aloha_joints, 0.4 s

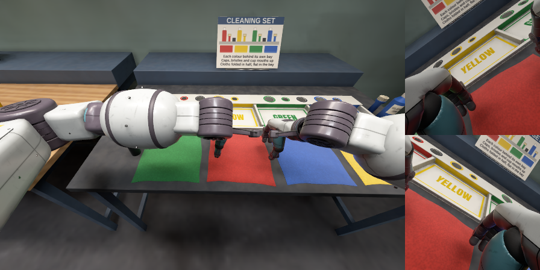R joints 89 70 -62 138 44 -82 70, 594 -257 73, 1 -1 -100, 100 -8 1, 62, tips 22 17 153, 30 99 155, 6 99 154. L joints 110 29 -86 127 42 -96 89, 609 -58 69, 0 0 -100, -100 8 0, 62, tips 21 -16 153, 30 -99 155, 6 -99 154. Torso joints 351. Base. Head 0 46. Camera 241 0 502, 70 0 -72, 0 -100 0
[1.913, 0.509, -1.495, 2.215, 0.736, -1.670, 1.551, 0.52, 0.021, -0.016, 0.153, 0.030, -0.099, 0.155, 0.006, -0.099, 0.154, 1.548, 1.225, -1.083, 2.414, 0.765, -1.432, 1.222, 0.52, 0.022, 0.017, 0.153, 0.030, 0.099, 0.155, 0.006, 0.099, 0.154, 0.351, 0.000, 0.000, 0.000, -0.001, 0.799]

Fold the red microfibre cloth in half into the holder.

[1.876, 0.512, -1.546, 2.205, 0.660, -1.634, 1.568, 0.52, 0.021, -0.016, 0.153, 0.030, -0.099, 0.155, 0.006, -0.099, 0.154, 1.510, 1.226, -1.145, 2.402, 0.670, -1.377, 1.254, 0.52, 0.022, 0.017, 0.153, 0.030, 0.099, 0.155, 0.006, 0.099, 0.154, 0.351, 0.000, 0.000, 0.000, 0.001, 0.799]
